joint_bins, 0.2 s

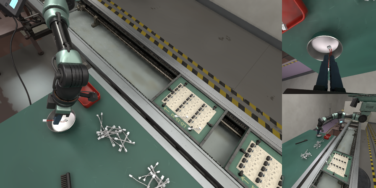R joints 3 93 -99 71 68 -84 104, 603 235 58, 42 -19 -89, 52 85 7, 4. Torso joints 440. Camera 570 541 604, -42 -29 -86, -70 71 11

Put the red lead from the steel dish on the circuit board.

129 134 135 129 131 121 125 17 128
